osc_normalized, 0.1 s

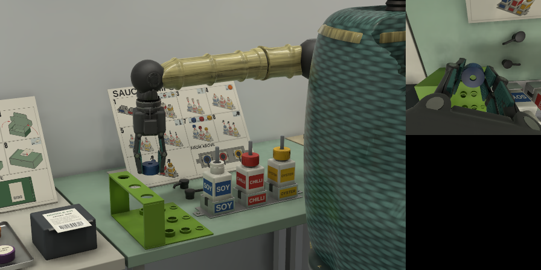R 662 226 114, 2 0 -100, -35 -94 -1, 43. Camera -858 918 660, 84 -47 -27, -49 -87 -1

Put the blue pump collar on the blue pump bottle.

[-0.065, -0.051, 0.051, -0.004, -0.002, 0.230, 0.41]
